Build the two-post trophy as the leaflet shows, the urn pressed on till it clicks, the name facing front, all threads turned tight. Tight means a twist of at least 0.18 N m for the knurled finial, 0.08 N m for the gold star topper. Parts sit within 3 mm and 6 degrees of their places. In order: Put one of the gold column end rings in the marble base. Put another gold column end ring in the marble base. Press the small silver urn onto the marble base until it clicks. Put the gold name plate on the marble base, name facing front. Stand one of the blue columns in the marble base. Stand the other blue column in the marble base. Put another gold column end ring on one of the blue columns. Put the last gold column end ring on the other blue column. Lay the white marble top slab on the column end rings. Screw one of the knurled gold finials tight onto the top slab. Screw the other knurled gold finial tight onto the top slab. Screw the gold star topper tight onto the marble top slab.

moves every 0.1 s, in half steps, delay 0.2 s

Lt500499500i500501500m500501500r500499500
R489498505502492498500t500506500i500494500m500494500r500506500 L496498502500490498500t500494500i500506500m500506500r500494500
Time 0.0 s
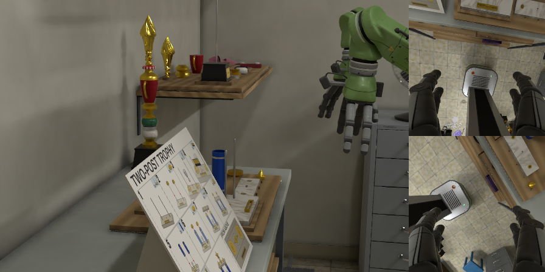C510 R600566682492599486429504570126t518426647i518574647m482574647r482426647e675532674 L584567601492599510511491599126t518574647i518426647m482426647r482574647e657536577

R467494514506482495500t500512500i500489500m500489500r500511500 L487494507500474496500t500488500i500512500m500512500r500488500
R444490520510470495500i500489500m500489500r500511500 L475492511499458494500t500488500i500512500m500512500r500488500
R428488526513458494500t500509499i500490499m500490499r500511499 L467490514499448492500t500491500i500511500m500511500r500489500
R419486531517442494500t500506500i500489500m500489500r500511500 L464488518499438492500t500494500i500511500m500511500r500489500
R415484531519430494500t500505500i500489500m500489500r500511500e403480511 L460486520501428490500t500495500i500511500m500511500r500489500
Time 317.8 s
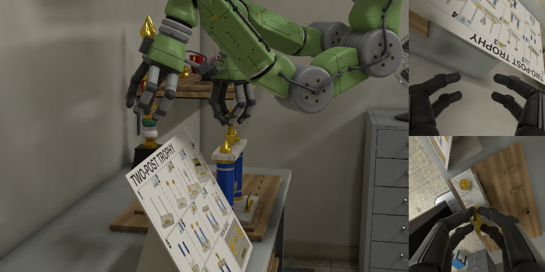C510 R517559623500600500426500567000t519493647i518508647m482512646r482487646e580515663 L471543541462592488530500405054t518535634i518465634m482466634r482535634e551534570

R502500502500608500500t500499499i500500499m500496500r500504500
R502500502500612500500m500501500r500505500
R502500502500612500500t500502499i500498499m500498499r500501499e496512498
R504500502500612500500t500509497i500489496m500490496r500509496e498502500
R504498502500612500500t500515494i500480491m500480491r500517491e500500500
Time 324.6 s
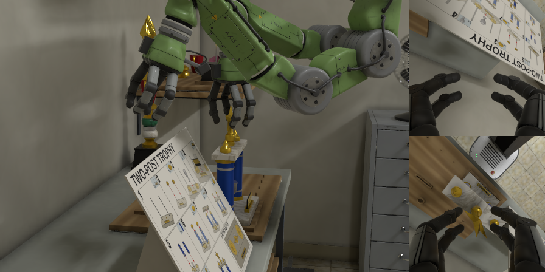C510 R517560623500600500569500428050t519467647i518533646m482533646r482467646e580516663 L471543541462592488530500405054t518535634i518465634m482466634r482535634e550535570

R502500502500388500500e500500500
R504498502500388500500e500500500
R504498502500390500500e500500500
R502498502500390502500e498500500
R502498502500388500500e498500500
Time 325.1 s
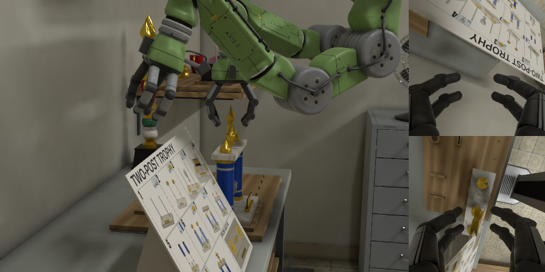C510 R517560624500600500597500523050t519467647i518533646m482533646r482467646e580516663 L471543541462592488530500405054t518535634i518465634m482466634r482535634e550535570

R502498502500388500500e498500500
R502500502500388500500e498502500
R502500502500388500500e500502500
R504498502500390500500e498502500
R504498502498390500500e498500500
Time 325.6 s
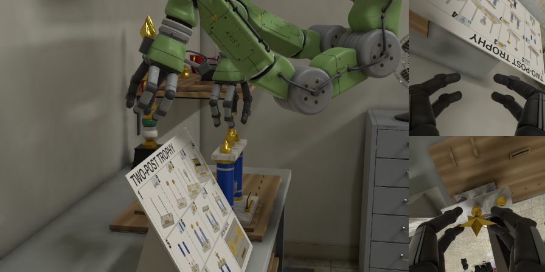C510 R517560624500600501530499595050t519467647i518533646m482533646r482467646e580516663 L471543541462592488530500405054t518535634i518465634m482466634r482535634e550535570

R502498502498388500500e498500500
R502498502500388500500
R502500502500392500500e500492500
R502500502500408500500
R502498502500428500500
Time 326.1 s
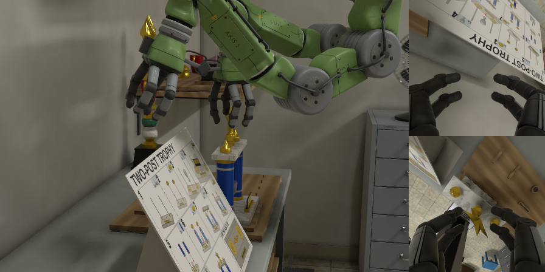C510 R517560624500600500434500575050t519467647i518533646m482533646r482467646e580515663 L471543541462592488530500405054t518535634i518465634m482466634r482535634e550535570

R504498500500458500500
hold
R502498502
hold
hold
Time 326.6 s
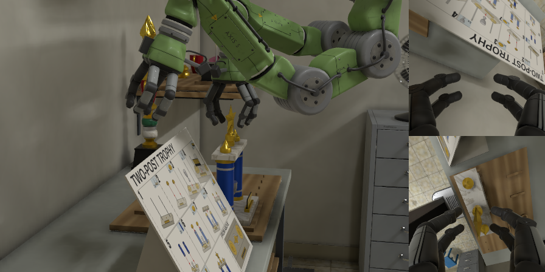C510 R517560623500600500413500549050t519467647i518533646m482533646r482467646e581513663 L471543541462592488530500405054t518535634i518465634m482466634r482535634e550535570

hold
Rt500505500i500496500m500496500r500504500
hold
Rt500505500i500496500m500496500
R502500502500502500500t500505500i500496500m500496500r500504500
Rt500505500i500496500m500496500r500504500
R502498502500502502500t500505500i500496500m500496500r500504500
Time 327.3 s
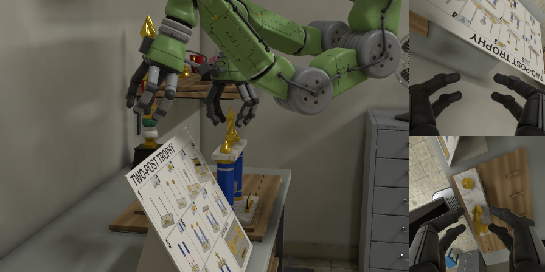C510 R517560624500600500413500549042t519472647i518530646m482529646r482470646e580513663 L471543541462592488530500405054t518535634i518465634m482466634r482535634e550535570

Rt500505500i500496500m500496500r500504500
R504498502500502500500t500505500i500496500m500496500r500504500
Rt500505500i500496500m500496500r500504500
Rt500505500i500496500m500496500r500504500
R502500502498502500500t500505500i500496500m500496500r500504500
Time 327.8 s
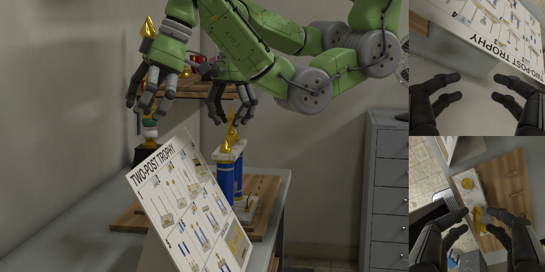C510 R517560624500600501414500551028t519480647i518524646m482524646r482476646e581514663 L471543541462592488530500405054t518535634i518465634m482466634r482535634e550535570

Rt500505500i500496500m500496500r500504500
Rt500505500i500496500m500496500r500504500
Rt500505500i500496500m500496500r500504500
R504498502500502500500t500505500i500496500m500496500r500504500
R502498502500506500500t499505500i500496500m500496500r500504500
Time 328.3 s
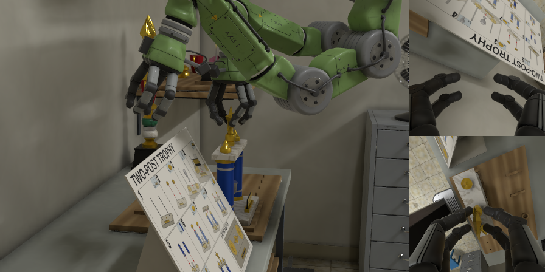C510 R517560624500600500414500552015t519488647i518518646m482518646r482482646e581514664 L471543541462592488530500405054t518535634i518465634m482466634r482535634e550535570

R502498502500524500500t499505500i500496500m500496500r500504500
R502498502500548500500t500505500i500496500m500496500r500504500
R502500502500576500500t500500499i500496500m500496500r500504500
R502500502500598500500t500499499i500496500m500496500r500504500
R502500502500610502500i500496500m500496500r500504500
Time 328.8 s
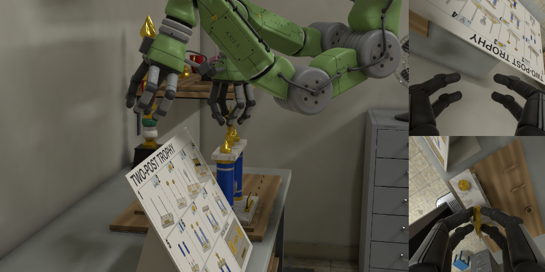C510 R517560623500600500430500572003t518493647i518513646m482512646r482487646e580516663 L471543541462592488530500405054t518535634i518465634m482466634r482535634e550535570

R502498502500612502500i500496500m500496500r500504500
R504498502500612500500i500496500m500501500r500504500e496510496
R504500502500610498500i500496500r500504500e496500498
R502500502500610500500i500499500m500498500r500501500e498498498
R502500502500612500500t500508497i500492496m500488496r500508496e498498498
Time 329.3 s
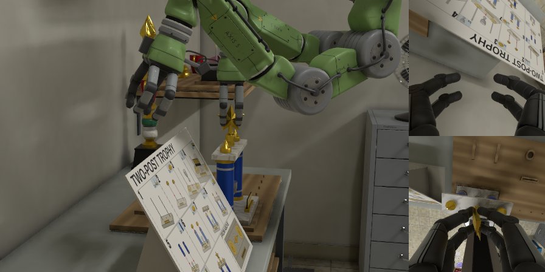C510 R517560624500600500524500597001t518491647i518507646m482510647r482493646e579519663 L471543541462592488530500405054t518535634i518465634m482466634r482535634e550535570

R504498502500612500500t500514494i500484491m500480491r500516491e498498498
R504498502500612500500t500517491i500479487m500476486r500521487e498500498
R502498502500612500500t500515492m500480488r500520488e498500498
R502498502500612500500i500481489m500481489e498498498
R504496502500612500500e498498498
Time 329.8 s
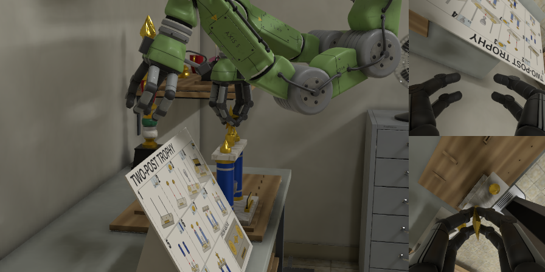C510 R517560624500600500595500530000t519494646i518504645m482505645r482496645e579520663 L471543541462592488530500405054t518535634i518465634m482466634r482535634e550535570

R504496502500612500500e498498498
R504496502500612500500e498498498
R504496502500610500500e498500498
R504498502500612500500e498498498
R504498502500612500500e498498500
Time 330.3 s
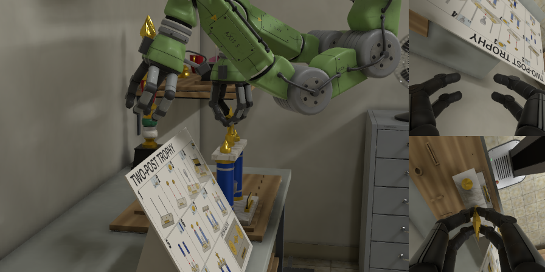C510 R517560623500600500575500433000t519494645i518504645m482505645r482496645e579520663 L471543541462592488530500405054t518535634i518465634m482466634r482535634e550535570

R504498502500610500500e498498500
R504498502500612500500
R504498502500612500500e498504500
R504498502500612502500e500498500
R504498502500612502500e500498500
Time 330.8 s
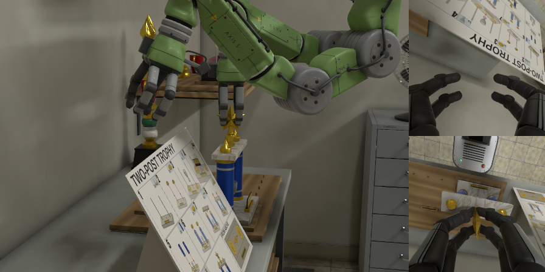C510 R516560623500600500481500402000t519494645i518504645m482505645r482496645e579520663 L471543541462592488530500405054t518535634i518465634m482466634r482535634e551534570

R504498502500610500500e500500500
R504498502498610500500e500498500
R504498502500612500500
R504498502500612500500e494512498
R504498500500608502500
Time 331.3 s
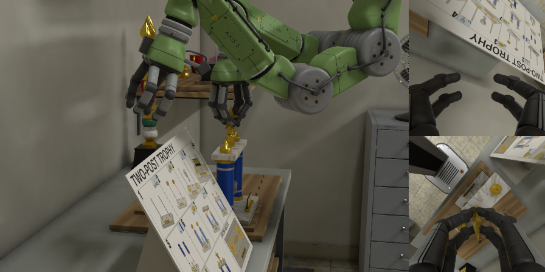C510 R516560624500600500406500466000t519494645i518504645m482505645r482496645e579520663 L471543541462592488530500405054t518535634i518465634m482466634r482535634e551534570

R504498500500594502500
R504498500500572500500
R504498500500540500500
R504498500500514500500
hold
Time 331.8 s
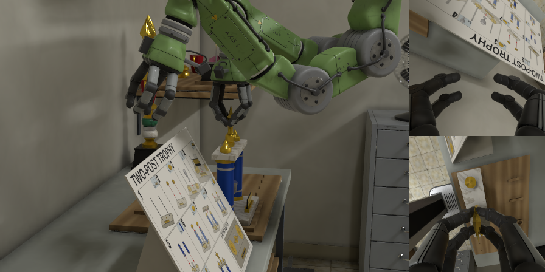C510 R516560624500600500411500546000t519494645i518504645m482505645r482496645e578524662 L471543541462592488530500405054t518535634i518465634m482466634r482535634e551534570

hold
Rt500507496i500490495m500490495r500510495
Rt500501500i500499500m500499500r500501500
Rt500499500i500501500m500501500r500499500
R504498502500496500500t500498500i500501500m500501500r500498500
Rt500498499i500502499m500501499r500498499
Rt500497500m500502500r500497500
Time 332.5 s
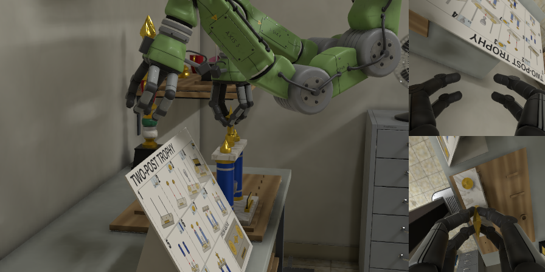C510 R517560624500600500412500548000t519493646i518506646m482508646r482495645e578524662 L471543541462592488530500405054t518535634i518465634m482466634r482535634e551534570

R502498502500498500500t500491501i500510500m500510500r500490501
Rt500485501i500519501m500518500r500484502
R502498502500498500500t500481501i500523502m500520501r500480502
Rt500483500i500519501m500518501r500480501
hold
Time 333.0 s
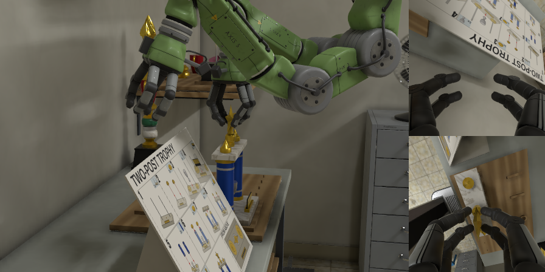C510 R517560624500600500411500546028t519478646i518522646m482522646r482480646e578524662 L471543541462592488530500405054t518535634i518465634m482466634r482535634e551534570

R502498502500498500500
Ri500502500
hold
hold
R502500502500498500500
hold
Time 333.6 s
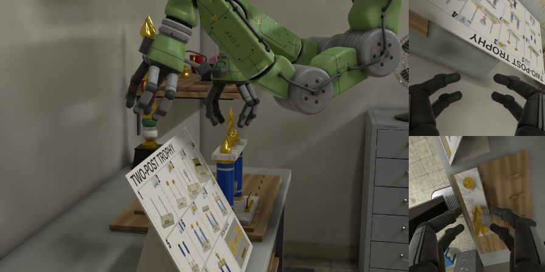C510 R517560624500600500411500545050t519467646i518533646m482533647r482467647e578524662 L471543541462592488530500405054t518535634i518465634m482466634r482535634e551534570

R502498502500494502500
R504498502500476502500
R504498500500454500500
R504498500500424500500e502480502 Le498502500
R502500502500402500500
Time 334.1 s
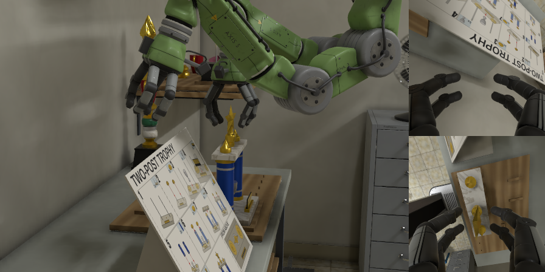C510 R517560624500600500404500528050t519467646i518533646m482533647r482467647e579523662 L471543541462592488530500405054t518535634i518465634m482466634r482535634e551534570

R502500502500392500500
R502500502500390500500
R504498502500388500500
R504498502500388500500
R502498502500388500500e498492500
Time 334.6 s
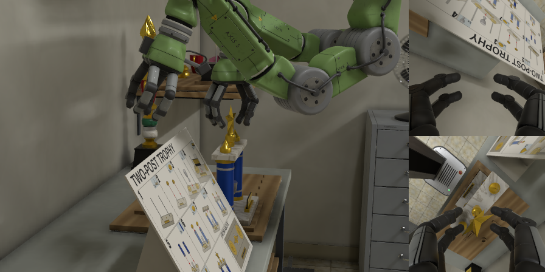C510 R517560624500600500423500436050t519467646i518533646m482533647r482467647e580518663 L471543541462592488530500405054t518535634i518465634m482466634r482535634e550535570

R502498502500390500500
R502498502500390500500e496498498
R502498502500388500500e496502498
R502500502500388500500e496502498
R504498502500388500500e498500498
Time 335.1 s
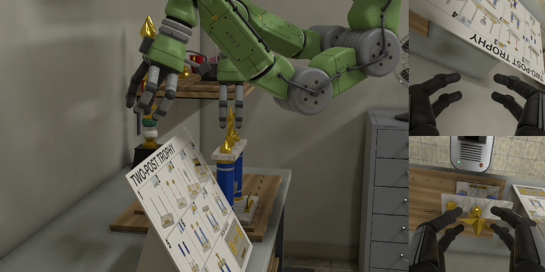C510 R517560624500600500515500401050t519467646i518533646m482533647r482467647e580517663 L471543541462592488530500405054t518535634i518465634m482466634r482535634e550535570

R504498502500388500500
R504500500500388500500e498500498 Le502494502
R502500502500390500500e496506498
R502498502500390502500
R502498502500388502500e500498498
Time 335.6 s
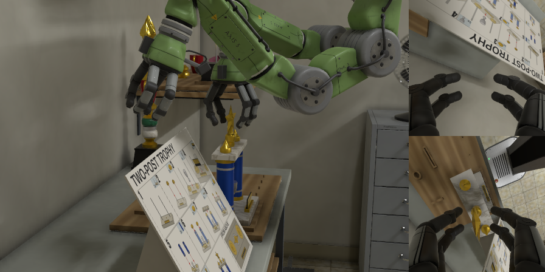C510 R517560624500600500593500463050t519467646i518533646m482533647r482467647e580517663 L471543541462592488530500405054t518535634i518465634m482466634r482535634e551534570

R502498502500388500500e498500498
R502498502500388500500e496500498
R502498502500388500500e498500498
R504500502500388500500e500502498
R504498502500390500500e500500500
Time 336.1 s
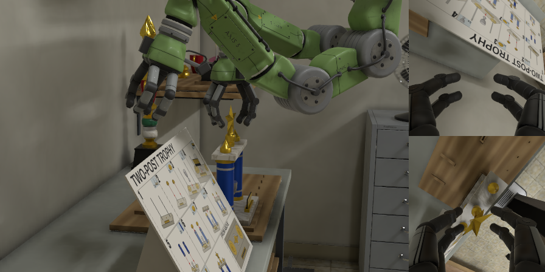C510 R517560624500600500579500561050t519467646i518533646m482533647r482467647e580516663 L471543541462592488530500405054t518535634i518465634m482466634r482535634e551534570

R502498502500390500500e500500500
R502500502500388500500e498502500
R502500500500388500500e500502500
R502498500498388500500e500500500
R502498502498388500500
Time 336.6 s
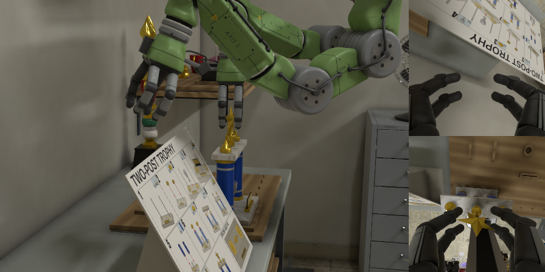C510 R517560624500600501489499599050t519467646i518533646m482533647r482467647e580516663 L471543541462592488530500405054t518535634i518465634m482466634r482535634e551534570

R504498502500392500500e500492500
R504498502500408502500
R502498502500428500500
R502498502500458500500e500486502
hold
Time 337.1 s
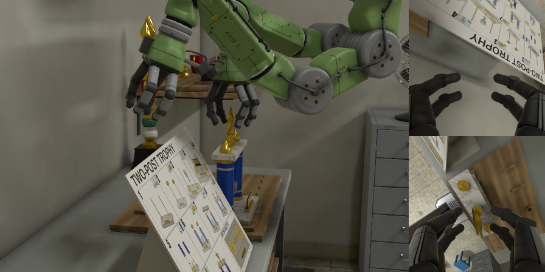C510 R517560623500600500414500550050t519467646i518533646m482533647r482467647e581514664 L471543541462592488530500405054t518535634i518465634m482466634r482535634e551534570

hold
hold
Rt500502500i500498500m500497500r500503500
R502498502500502500500t500504500i500495500m500495500r500505500
Rt500504500
R502500502500502500500t500504500i500495500m500495500r500505500
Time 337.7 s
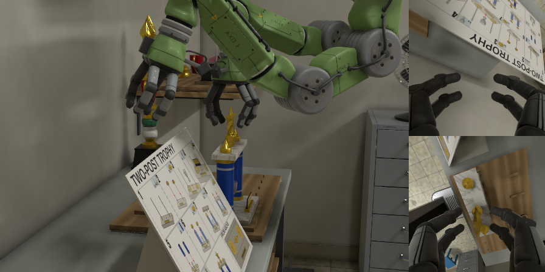C510 R517560624500600500413500549047t519469646i518532646m482531647r482469647e581513664 L471543541462592488530500405054t518535634i518465634m482466634r482535634e551534570

Rt500504500i500495500m500495500r500505500
Rt500504500i500495500m500495500r500505500
R504498502500502500500t500504500i500496500m500495500r500505500
Rt500504500i500496500m500495500r500505500
Rt500504500i500496500m500495500r500505500
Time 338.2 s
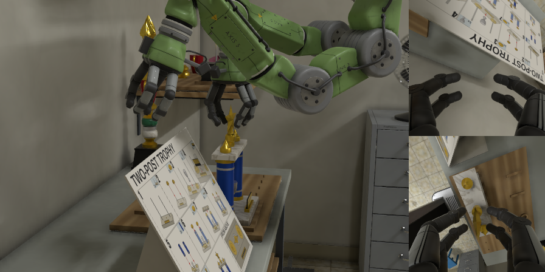C510 R517560624500600500413500550033t519475646i518524646m482523647r482476647e581513664 L471543541462592488530500405054t518535634i518465634m482466634r482535634e551534570

Rt500504500i500496500m500495500r500505500
R502498502500502500500t500504500i500496500m500495500r500505500
Rt500504500i500496500m500495500r500505500
Rt500504500i500496500m500495500r500505500
R502500502500502502500t500504500i500496500m500495500r500505500
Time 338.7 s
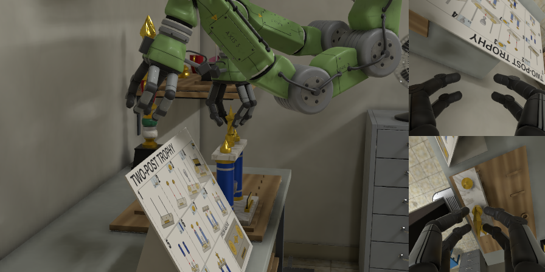C510 R517560624500600500414500551022t519481646i518519646m482517647r482483647e581513664 L471543541462592488530500405054t518535634i518465634m482466634r482535634e551534570

Rt500504500i500496500m500495500r500505500
R504500502500506500500t500504500i500496500m500495500r500505500
R502498502498526500500t500504500i500496500m500495500r500505500
R502498502498550500500t500504500i500496500m500495500r500505500
R502498502500580500500t500504500i500496500m500494500r500505500
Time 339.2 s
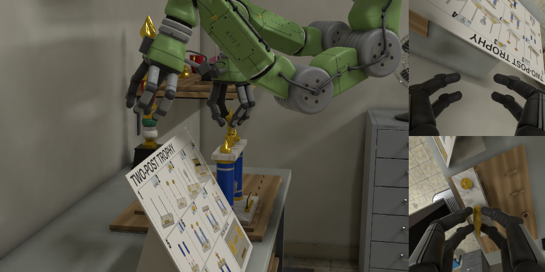C510 R517560624500600500419500558010t519487646i518513646m482510647r482490647e581514664 L471543541462592488530500405054t518535634i518465634m482466634r482535634e551534570

R504500500500604500500t500504500i500495500m500499499r500505500
R504500500500616500500t500499500i500495500
R502500500500618500500i500495500
R502500502500618500500t499500500i500499500m500498499r500502499e494514496
R502498502500618500500t500508497i500492496m500487495r500510495e498504500
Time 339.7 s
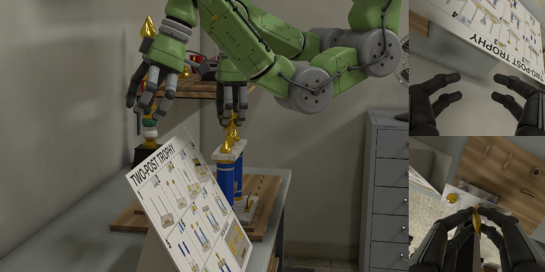C510 R517560623500600500498500600002t519489647i518507647m482511647r482495647e580519663 L471543541462592488530500405054t518535634i518465634m482466634r482535634e551534570

R502498502500618500500t500515494i500484491m500478490r500518490e498500500
R504500502500618500500t500518491i500479487m500474486r500523486e498500500
R502498502500618500500t500515492i500482489m500477487e500498500
R502498502500614500500e498498500
R504498502500598500500t499514493m500478488
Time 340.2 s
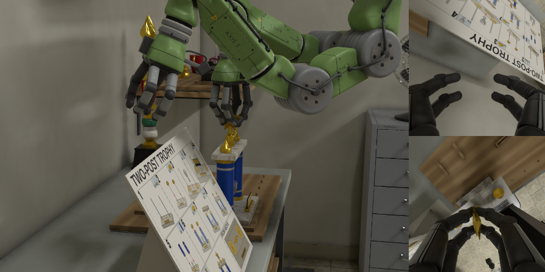C510 R517560623500600500592500539000t519493645i518503644m482506646r482498645e579520663 L471543541462592488530500405054t518535634i518465634m482466634r482535634e551534570

R504498502500576500500e498502498
R504498502500544500500
hold
hold
hold
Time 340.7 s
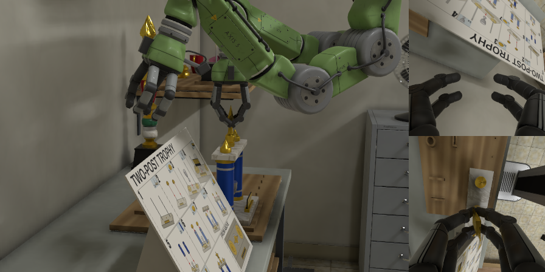C510 R517560623500600500600500494000t519493645i518503644m482506646r482498645e579520663 L471543541462592488530500405054t518535634i518465634m482466634r482535634e551534570

R504498502500516500500
R504498502500532500500
R504498502500538500500
R504498502500540500500
R504498502500540500500
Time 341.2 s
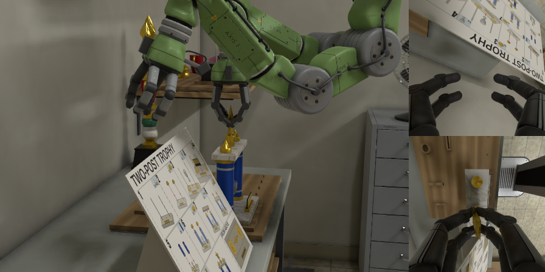C510 R516560623500600500596500472000t519493646i518503644m482506646r482498645e579521663 L471543541462592488530500405054t518535634i518465634m482466634r482535634e551534570

R504498502500536500500
R504498502500522500500
Ri500485491m500476487r500519488
hold
R504498502500502500500
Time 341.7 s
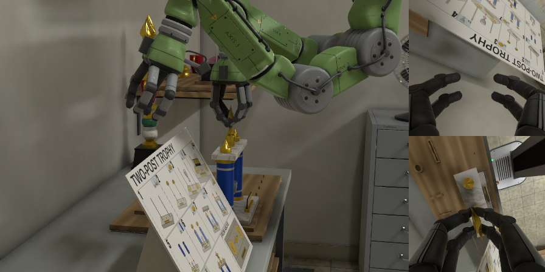C510 R516560623500600500588500453000t519491646i518502644m482508646r482500645e579523662 L471543541462592488530500405054t518535634i518465634m482466634r482535634e551534570

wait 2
Rt500509496i500493496m500487494r500509495
Rt500501500i500500501m500499500r500501500
Rt500499500i500501500m500501500r500499500
Rt500499500i500502500m500501500r500498500
Rt500498499i500502499m500501499r500498499
Rt500498499i500503499m500502499r500498499
Rt500491500i500511501m500509500r500485500
Rt500484500i500518502m500515500r500476501
Rt500482500i500522502m500518500r500474501
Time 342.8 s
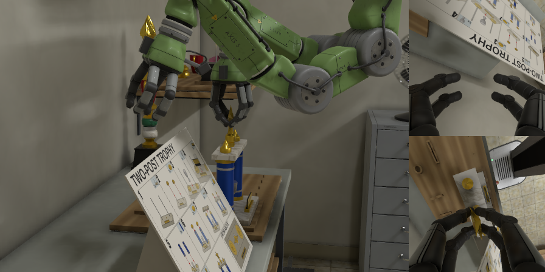C510 R517560623500600500588500452001t519487646i518505644m482511646r482497645e579523662 L471543541462592488530500405054t518535634i518465634m482466634r482535634e551534570

Rt500484500i500521502m500517500r500479501
Rt500492500r500488501
hold
hold
hold
